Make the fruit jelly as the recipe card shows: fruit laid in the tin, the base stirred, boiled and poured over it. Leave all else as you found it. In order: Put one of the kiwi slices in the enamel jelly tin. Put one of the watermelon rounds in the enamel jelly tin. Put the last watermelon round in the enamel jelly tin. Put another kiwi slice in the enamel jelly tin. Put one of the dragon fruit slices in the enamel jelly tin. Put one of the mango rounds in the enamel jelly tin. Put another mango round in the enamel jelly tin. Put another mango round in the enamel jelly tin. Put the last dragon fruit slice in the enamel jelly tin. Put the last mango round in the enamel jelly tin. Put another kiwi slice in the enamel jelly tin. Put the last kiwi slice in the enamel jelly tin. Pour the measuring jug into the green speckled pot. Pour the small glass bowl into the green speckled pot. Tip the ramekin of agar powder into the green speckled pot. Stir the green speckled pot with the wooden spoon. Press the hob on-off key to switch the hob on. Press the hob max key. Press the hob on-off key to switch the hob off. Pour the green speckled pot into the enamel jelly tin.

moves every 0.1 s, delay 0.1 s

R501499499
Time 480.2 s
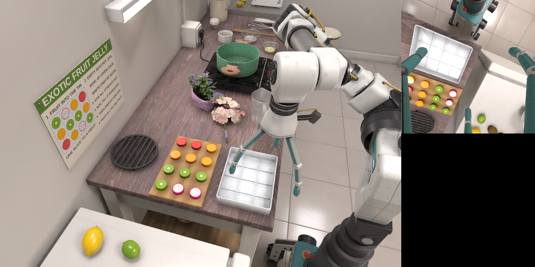C544 R545647369500600500458500409175t500404700i583548700m417548700e571588456

R494505503500504500500t500506500i495497500m505497500
R484514511500510500500t500512500i490494500m510494500
R471526519500517500500t500512500i490494500m510494500
R462533526500523500500t500511500i491495500m509495500
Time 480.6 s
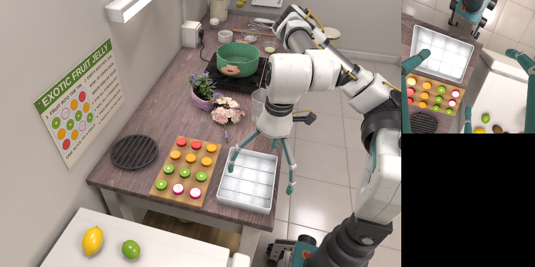C544 R540651373500600499450500414157t500415700i574542700m426542700e570591458

R457538530501526500500t500511500i490495500m510495500
R455539532501527501500t500511500i490495500m510495500e498520515
R455540532501527501500t500511500i491495500m509495500e498519513
R455539532500527501500t500511500i491494500m509494500e498519512
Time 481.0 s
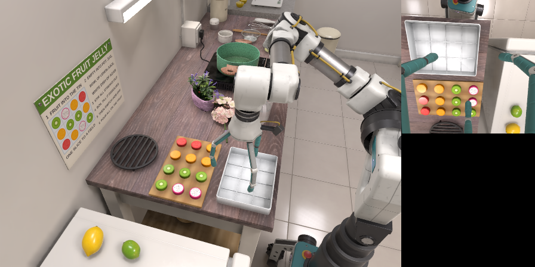C544 R524665384501600500425501434131t500429700i562536700m438536700e569598463

R455539531500527501500t500511500i491494500m509494500
R455539531500527501500t500511500i490494500m510494500
R457537530501526501500t500511500i490494500m510494500
R462534527501524501500t500511500i490494500m510494500
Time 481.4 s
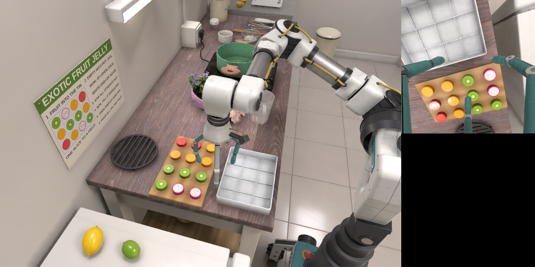C544 R509679395501600500408501462103t500443700i550529700m450529700e567605466

R472525520501517501500t500511500i490494500m510494500
R485513510500509501500t500512500i490494500m510494500
Rt500512500i490494500m510494500
R500499499500501501500t500511500i489494500m511494500
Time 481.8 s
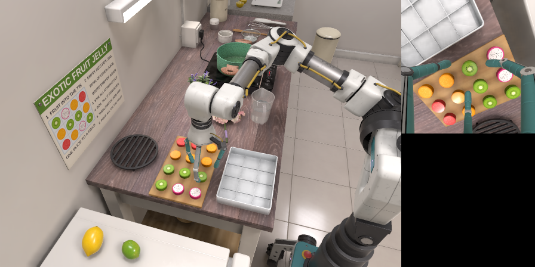C544 R501686401501600500403500476073t500458700i538522700m462522700e566609466

Rt500505499i493497499m507497499
Rt500517496i479488495m521488495
Rt500502500i498499500m502499500
Rt500509499i489493498m511493498
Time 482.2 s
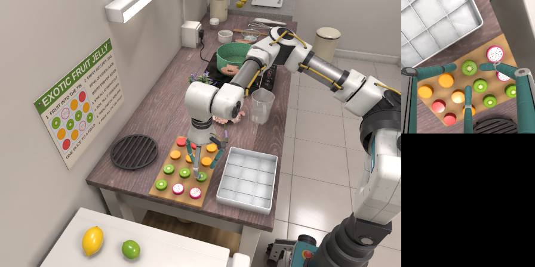C544 R501686401500600500403500477038t500473697i521512697m479512697e566609466

Rt500493502i509505502m491505502
R501498497
hold
R501498497
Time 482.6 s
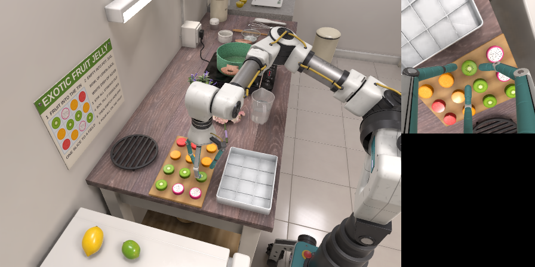C544 R501686401500600500403500477055t500467699i529517699m471517699e566609466

Rt500499500
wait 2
R499508499e499503500
R498517499
R499523499
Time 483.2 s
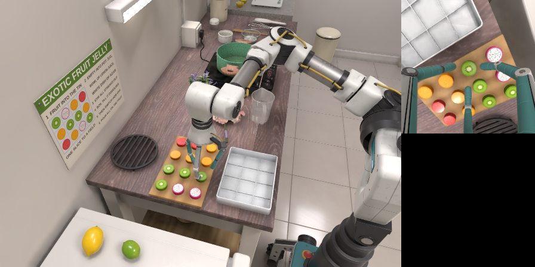C544 R501687400500600500403500477056t500466699i530517699m470517699e565610466

R500521499
R500513499
hold
hold
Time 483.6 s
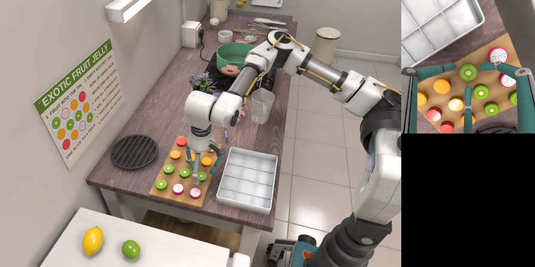C544 R501694401500600500403500477056t500466699i530517699m470517699e565613466

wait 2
R501501498
R501504498
R501506498
R500506499
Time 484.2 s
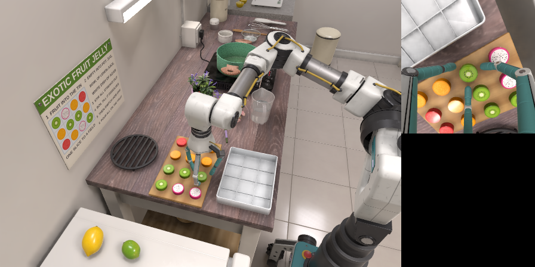C544 R501695400500600500403500477056t500466699i530517699m470517699e564613466

R500506499
R500506499
R501499499
Ri500500501m500500501
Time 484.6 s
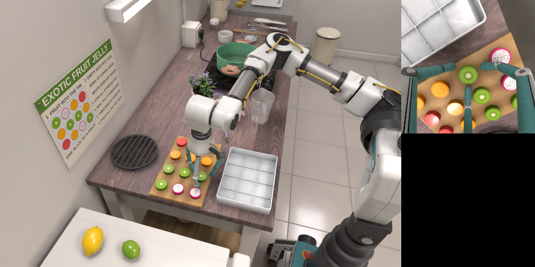C544 R501696400500600500403500477056t500466699i530517699m470517699e564614466

hold
hold
hold
hold
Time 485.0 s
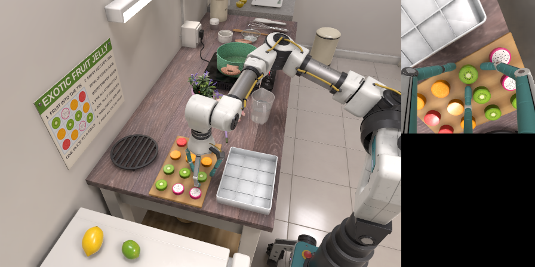C544 R501696400500600500403500477056t500465699i530517700m470517700e564614466

R500499499t500501500i498499500m502499500
R500498499t500505500i495497500m505497500
hold
R501498498t500505500i495497500m505497500
Rt500505500i495497500m505497500
Ri495497500m505497500
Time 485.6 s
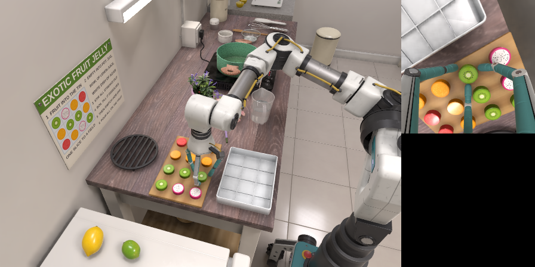C544 R501696400500600500403500477044t500471699i524514700m476514700e564614466

Rt500504500i495497500m505497500
Rt500504500i495497500m505497500
R501496499t500501500i499500499m501499499
R504483500t500504499i494497498m506497498
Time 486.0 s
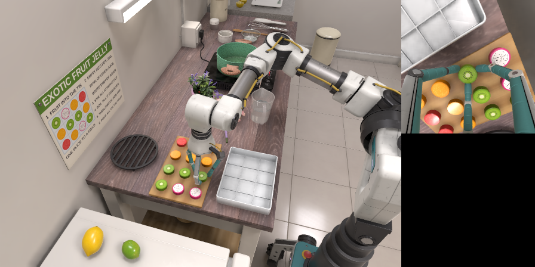C544 R501696400500600500403500477036t500475700i521512700m479512700e564614466

R509469501501499499500
R525464504502497497500i493496498m507496498
R541469506503495494500e515480511
R555482510504493491500e517484516
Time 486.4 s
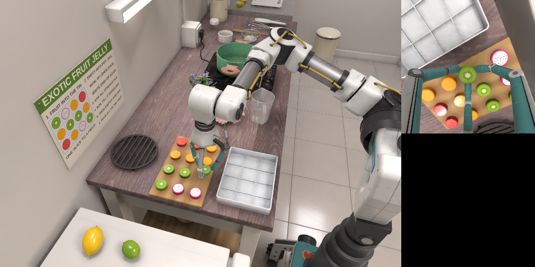C544 R508685402503600502403503474035t500475699i520511699m480511699e568608469

R561491511504491489500t500504499
R564497511504491488500
R565499511504491488500
R565500511505491487500
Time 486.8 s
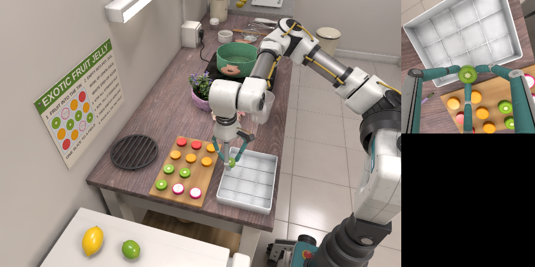C544 R531683407515599507408516464034t500476699i520511699m480511699e574605475

R564500511505491488500e514494512
R557500510504491489500
R547499508503493491500
R530499504502496494500
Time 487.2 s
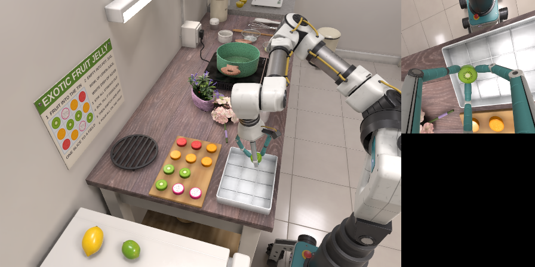C544 R552683411526596514415529456034t500476699i520511699m480511699e579603479

hold
hold
hold
R500499499500500499500
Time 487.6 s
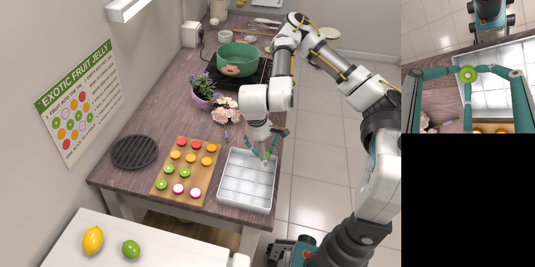C544 R555683412528595515416532455034t500476699i520511699m480511699e580603479

hold
hold
R503508500
R506517501
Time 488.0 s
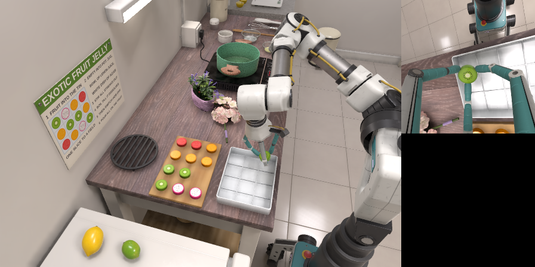C544 R555684412529595515417533455034t500476699i520511699m480511699e579603479

R508524502
R508524503
R508522502
R507519502
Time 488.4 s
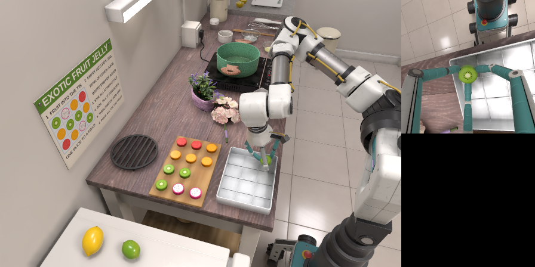C544 R558692413529594515417533455034t500476699i520511699m480511699e579608482

R505512501
hold
hold
hold
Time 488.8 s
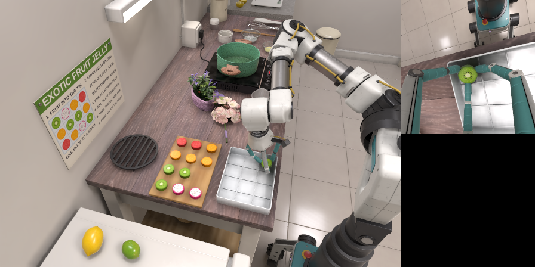C544 R559696414529595515417533455034t500476699i520511699m480511699e579610483

R500500498t500503499i496498499m505498499
Rt500501500i499499500m502499500
Rt500499500i501500500m499500500
R499496498t500498500i501501500m499500500
R496483497t500498500i502501500m498501500
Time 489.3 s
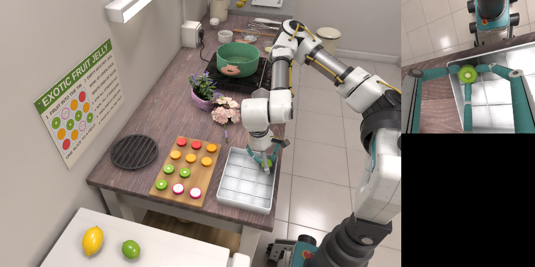C544 R559696414529595515417533455037t500474699i521512700m479512700e579610482

R489469495500500501500t500497500i502501500m498501500
R474463500499502503500t500496500i504503500m495503500e505481496
R460466508498504506500e507486500
R449478518497507508500i503502500
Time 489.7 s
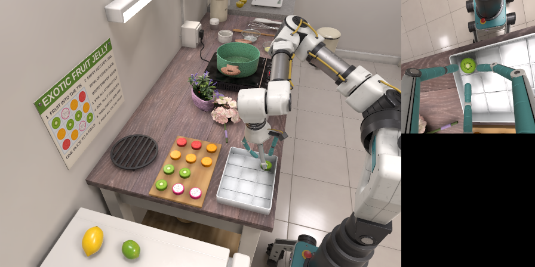C544 R551685414526596514415529456046t500470699i525514700m474514700e580604481

R443489524497508510500
R441496528497509511500
R440498528496509511500
R440498528496509512500e503510507
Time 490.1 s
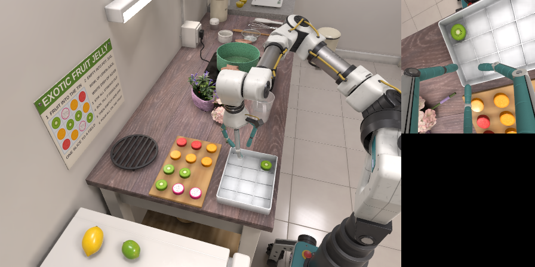C544 R530683423516598507408517465048t500470699i526515700m473515700e582607484

R440499528496509512500e500510504
R441503528497508511500e497512502
R443508527497507510500e491515498
R448516524498505507500e488516495
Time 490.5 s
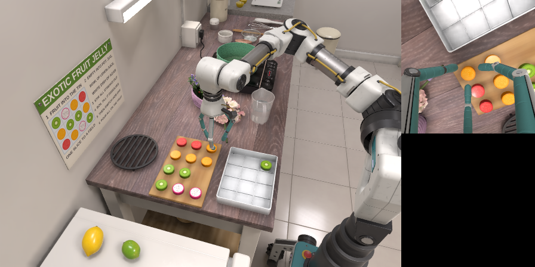C544 R505684434503600500403503475048t500470699i526515700m473515700e581611484

R458522519500503505500
R473517511
R488509504
hold
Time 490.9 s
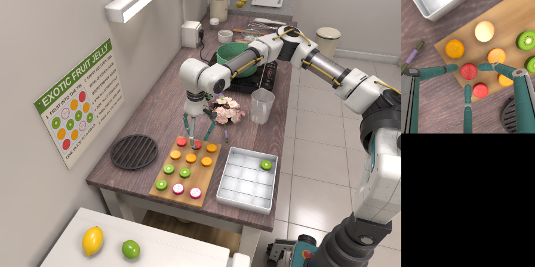C544 R496690438500600500403500477048t500470699i526515700m473515700e577615482

R501499498
hold
R501500499
R501505498
R501512498
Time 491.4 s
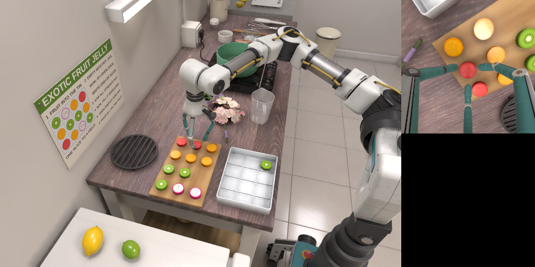C544 R496690438500600501403500476048t500470699i526515700m473515700e577616482

R500514498
R500513499
hold
hold
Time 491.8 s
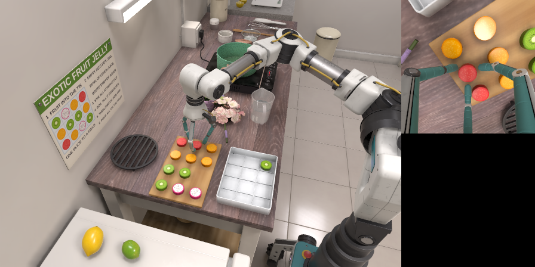C544 R496695438500600501403500476048t500470699i526515700m473515700e576618483

hold
hold
R501499499499501500500t500504500i495497500m505498500
hold
Rt500504500m505497500
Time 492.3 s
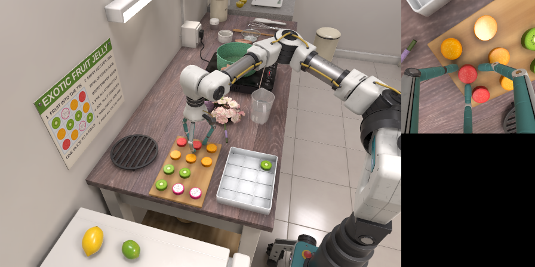C544 R496695438500600500403500477041t500473699i523513700m477513700e577618483

Rt500504500i495497500m505497500
Rt500504500i495497500m505497500
Rt500499500i499500500m501500500
Rt500503499i495497498m506497498
R501497498t500504499i494497498
R504485497t500505499m507496498
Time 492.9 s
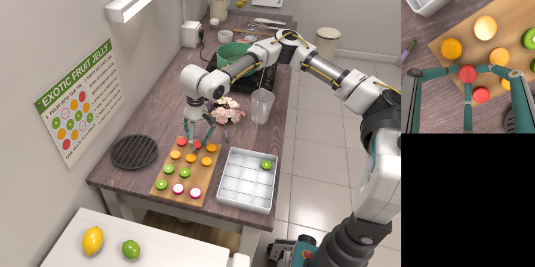C544 R496695438500600500403500477035t500475699i520511700m480512700e577618483

R509472494501500501500
R522465487504503502500i494497498e512478504
R536467479507506504500e517475507
R549479473509508506500m506497498e519475508
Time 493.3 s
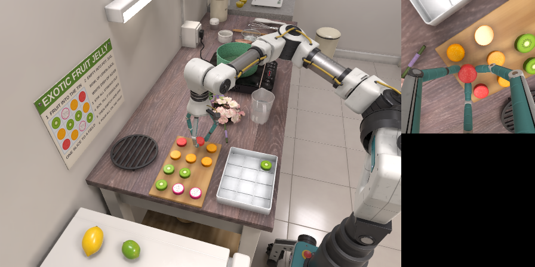C544 R502686435497600503402498480034t500475699i520511699m480511700e580612484

R555490469510510507500e517478506
R558498468511510507500
R558499467511511508500
R558501467511511508500
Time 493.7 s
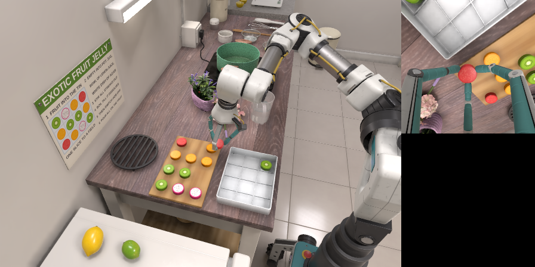C544 R521683425489598517401491491034t500475699i520511699m480511700e585604485

R554505470510511507500e494481484
R537517482508508505500
R519529495
R504532504
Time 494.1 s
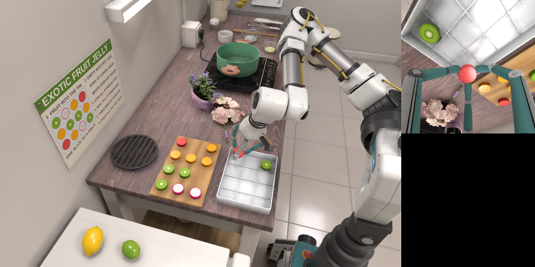C544 R535688419484594529401483500034t500475699i520511699m480511700e582600480

R499527507
R498516504
hold
hold
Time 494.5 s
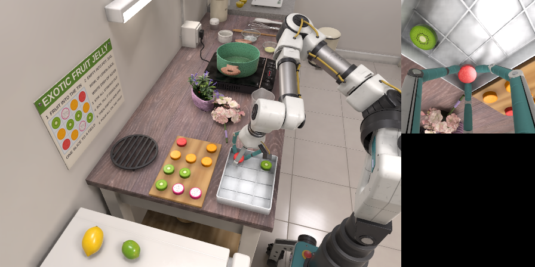C544 R535696421485595529401484500034t500475699i520511699m480511700e581605482

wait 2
R501499499t500502499i497499499m503499499
Rt500501500i500500501m500500501
Rt500499500i501500500m499500500
R501496498t500498500i501501500m499501500
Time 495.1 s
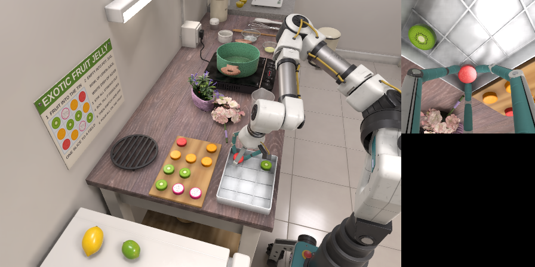C544 R535696421485595528401484500036t500475699i521512700m479512700e581605482

R503484494t500497500i502501499m498501499
R503470491t500497500i502501500m497501500
R495463493499495499500t500496500i505503500m495503500
R484466499498489496500t500498500e511488504
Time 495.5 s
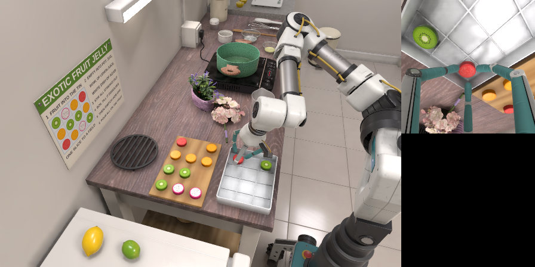C544 R535690420484595528401484500041t500472699i523513699m477513700e582601481

R472477508496483494500t500499500
R465488515496481494500
R462496518495480494500
R460499519495479494500
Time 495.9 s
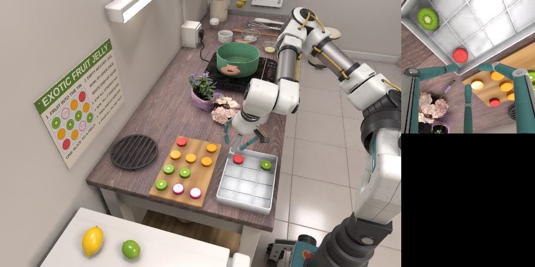C544 R526683422486597521402490481048t500470699i526515700m474515700e585603484

R460499519495479494500
R460499518496479494500
R460499518496479494500e491511497
R460498518496479494500
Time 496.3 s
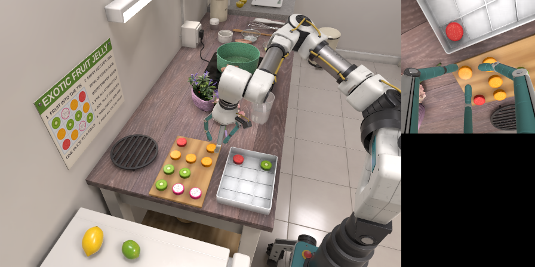C544 R512683429490599512409496458048t500470699i526515700m474515700e583608485

R460498518495479494500
R459499518495479494500
R457503519496479494500
R455509520497481495500
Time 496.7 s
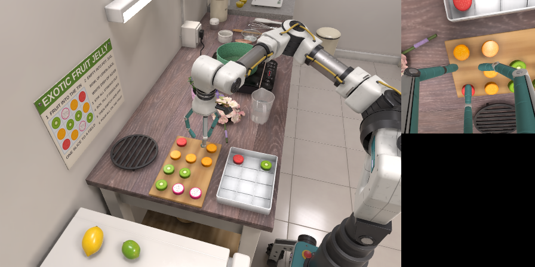C544 R498683435496600503423499437048t500470699i526515700m474515700e577613481

R457516519498486497500e474517478
R463521516499492498500
R477516510500497500500
R489508504
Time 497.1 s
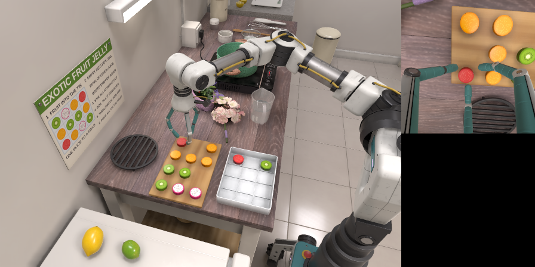C544 R483689441501600500433500425048t500470699i526515700m474515700e569618474

hold
hold
R501499499
R501500499
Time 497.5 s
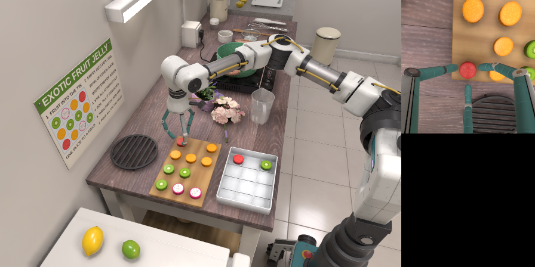C544 R482690442500600500434500425048t500470699i526515700m474515700e569619474

R501506499
R501512499
R501514499
R501512499
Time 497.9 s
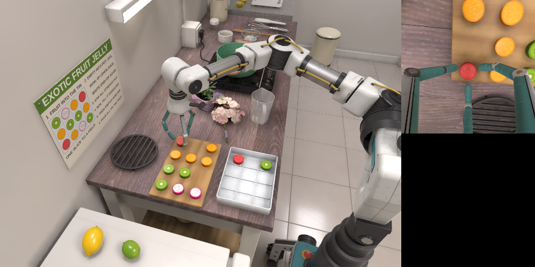C544 R482693442500600500434500425048t500470699i526515700m474515700e568620474

R501507499
hold
hold
hold
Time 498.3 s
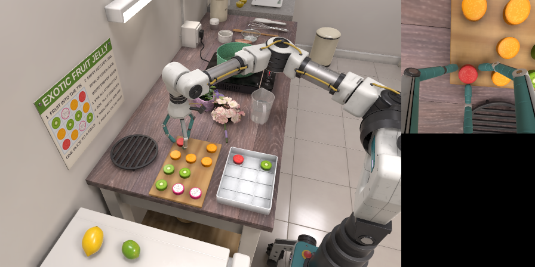C544 R482696442500600500433500425048t500470699i526515700m474515700e568622475

Rt500502500i497499500m503498500
Rt500504500i495497500m505497500
Rt500504500
Rt500504500i496497500m505497500
Rt500504500i496497500m505497500
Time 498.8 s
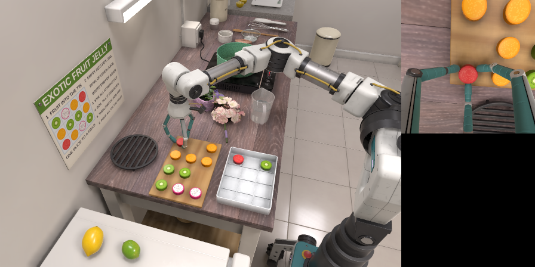C544 R482696442500600500433500425037t500475699i522512700m479512700e568622475

Rt500504501i495497500m505497500
Rt500502500i496498499m504498499
Rt500503499i494497498m506497498
R500499498t500503498
hold
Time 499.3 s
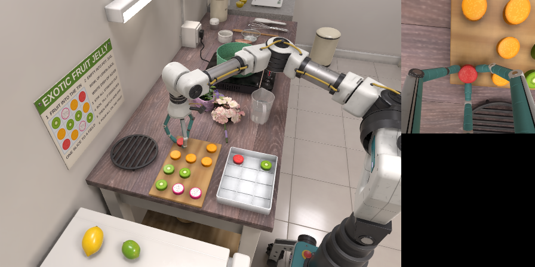C544 R482696442500600500433500425035t500475699i520511700m480512700e568622475

Rm505497498
hold
hold
R504484496
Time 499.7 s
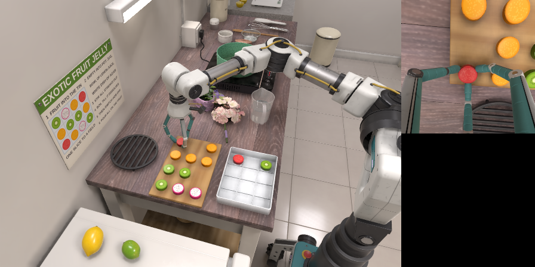C544 R482696442500600500433500425035t500475699i520511700m480511700e568622474

R508471493499500500500
R518463483498499499500e507482503
R529468472497498498500e511483507
R537479463495497498500e512487510
